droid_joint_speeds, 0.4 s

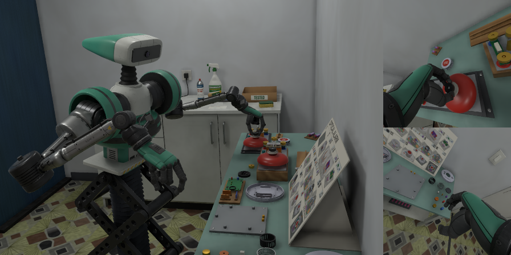R joints -5 69 32 128 70 -82 21, 429 -362 193, 0 0 -100, 100 9 0, 49, tips 15 14 124, 24 79 125, 6 79 125, -10 40 66, -21 39 60. L joints -33 50 50 123 42 -79 39, 356 540 81, -1 0 -100, -77 -64 1, 22, tips 17 -29 124, 24 -65 126, 7 -66 125, -9 -40 63, -21 -39 57. Torso joints 239. Base. Camera 995 -1192 648, -48 83 -28, 88 48 -7

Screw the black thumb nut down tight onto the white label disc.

[0.00, 0.00, 0.00, 0.00, 0.00, 0.00, 0.00, 0.48, 0.000, 0.000, 0.000, 0.000, 0.000, 0.000, 0.000, 0.000, 0.000, 0.000, 0.000, 0.000, 0.000, 0.000, 0.000, 0.04, 0.19, 0.16, -0.74, 1.65, 0.11, -2.74, 0.93, -0.003, -0.005, -0.001, 0.000, 0.005, -0.001, -0.001, 0.003, -0.001, -0.002, -0.001, -0.011, 0.000, -0.002, -0.007, 0.000, 0.000, 0.000, 0.000]
